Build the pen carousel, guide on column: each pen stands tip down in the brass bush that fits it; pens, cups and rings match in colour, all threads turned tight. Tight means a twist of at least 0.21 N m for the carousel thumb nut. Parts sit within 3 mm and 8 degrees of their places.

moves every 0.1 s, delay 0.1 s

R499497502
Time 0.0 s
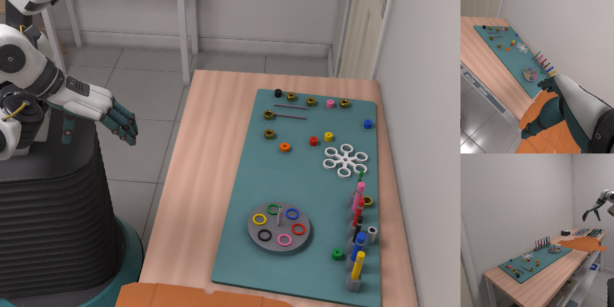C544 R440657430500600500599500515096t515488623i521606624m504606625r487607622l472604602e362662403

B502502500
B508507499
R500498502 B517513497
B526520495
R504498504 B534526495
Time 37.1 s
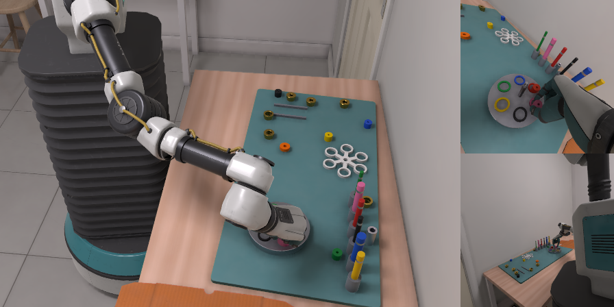C544 R529729427495598520597500526002t516537624i515563625m507545564r490543557l478542552e452673464

R498497502t500510497i501490498m500500499r500500499l500500499
Ri502489497
hold
Rr500501499
R498498502i501490497
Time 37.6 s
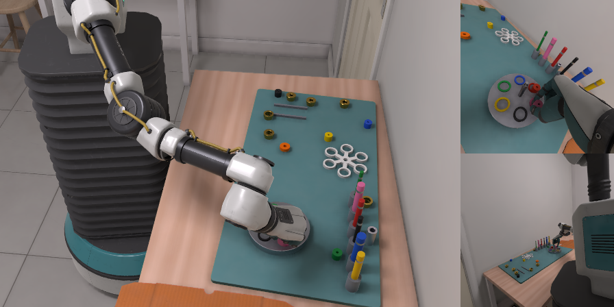C544 R529729427495598520597500526002t516537624i516563625m507545563r490543556l478542551e451673464

hold
Rt500507498i500493498
R498497502t500502500i500498500
Rt500498500i501502500
R498496502t500497500i501504500
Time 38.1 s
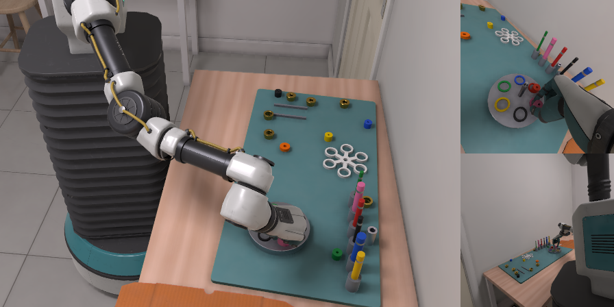C544 R529729427495598520597500526004t516536624i516564626m507545563r490543556l478542551e451673464

R498492502t500491500i500506500m500500501r500499501l500500501
R498482503t500485500i500511500m500499505r500499502l501498503
R500471506499499500500i499507500m499498507r500497504l500499503
R506459516498498499500m499499507r500498506l501498505
R513454527496498499500m500500505r500500504l500500503
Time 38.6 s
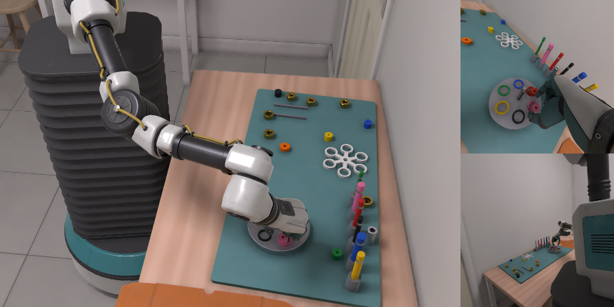C544 R530720429495598519596500527023t515521624i515574625m506543570r490540561l478540555e447670461

R520457540494497498500m500500504r500500503l500500503
R525466547493496497500m500500502r500500502l500500502
R529475552493495497500r500500502
R531481554493495497500r500500502l501500501
R532485555492495497500l501500501
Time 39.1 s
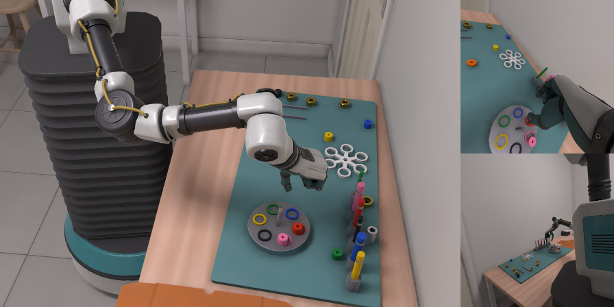C544 R543705449497600507594500533024t515520624i515574625m506543574r490541565l478540559e449673463

R531489555492495496500
R531492556492495496500r500500501
R531494556492495496500
R531495555491495496500
R531497555491495496500
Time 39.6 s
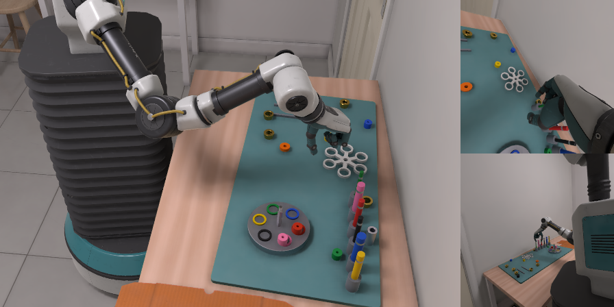C544 R561702477504600492591500542024t515520624i515574625m506543574r490540566l479540559e466687483

R531499555492495496500
R531500555492495496500
R531502554492495496500
R531504555492495495500
R530506554492495495500
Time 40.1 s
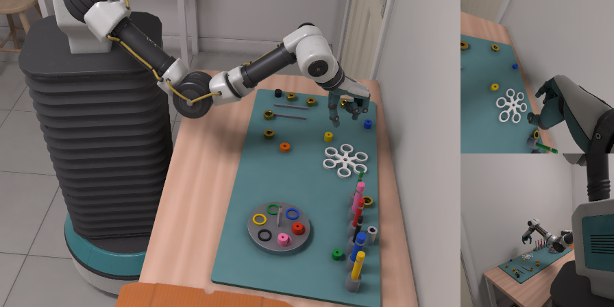C544 R576703500510598481587500548024t515520624i515574625m506543574r490540566l479540559e482691511

R529509554492496495500
R529513553492496495500
R529519551492495495500
R527525548493495495500
R523532542494496495500
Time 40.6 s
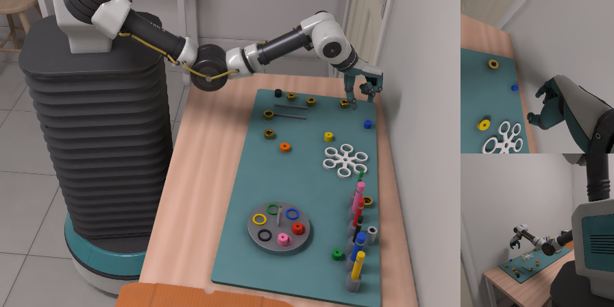C544 R592713527520593469583501556024t515520624i515574625m506543574r490540566l479540559e488687534

R517536531496497496500
R511536520497498497500
R505530509
R500522503
R499511500
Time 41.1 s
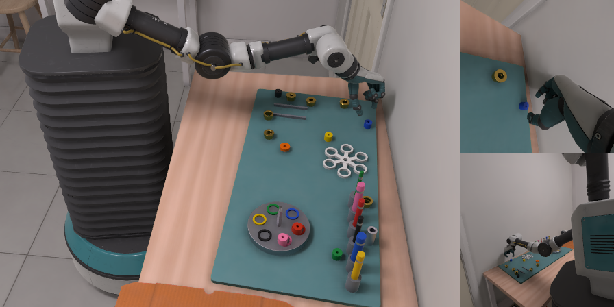C544 R597727534523591466582500558024t515520624i515574625m506543574r490540566l479540559e489686541

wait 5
R499498500
hold
R499498500
hold
hold
R496505498t500502500i500498500
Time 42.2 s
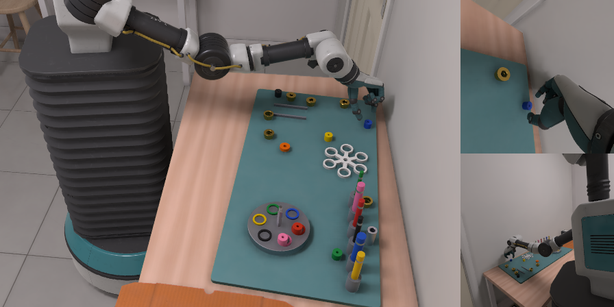C544 R597728533524591467582500558024t515520624i515574625m506543574r490540566l479540559e489686540

R494512496t500504500i500495500
R494515497
R497512499t500504500i500495500
R498507501i500495500
R499503501t500503500i499500500
